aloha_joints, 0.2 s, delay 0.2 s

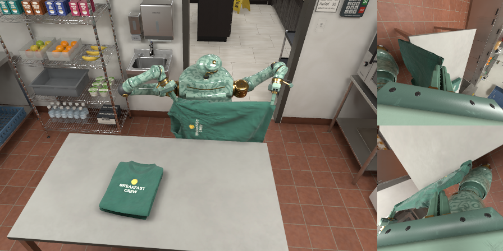R joints 122 74 -50 138 -79 106 71, 293 -198 316, 23 50 -83, -35 -76 -55, 2. L joints 84 124 -32 130 153 -88 -65, 326 401 315, 60 -21 -78, 73 -27 63, 3. Torso joints 235. Base. Camera 1648 -96 1297, -75 -1 -66, -1 100 0
[1.466, 2.173, -0.563, 2.277, 2.678, -1.529, -1.138, 0.03, 2.122, 1.292, -0.868, 2.416, -1.381, 1.847, 1.235, 0.02, 0.235, 0.000, 0.000, 0.000]

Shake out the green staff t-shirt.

[1.486, 2.192, -0.559, 2.268, 2.713, -1.540, -1.150, 0.04, 2.117, 1.268, -0.810, 2.413, -1.387, 1.888, 1.250, 0.00, 0.224, 0.000, 0.000, 0.000]
